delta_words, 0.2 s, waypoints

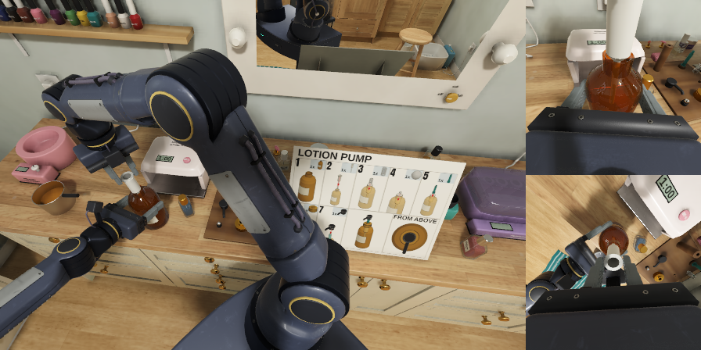R -340 514 390, 0 100 0, 74 0 67, 32. L -336 646 397, 37 34 87, 92 0 -39, 78. Base. Head -42 53. Camera 749, 0 80 60, 100 0 0

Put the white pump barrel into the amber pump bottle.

R right 1 down 29 away 1 tipaway 0 close 5 L right 0 tipaway 0 close 6 B500500500
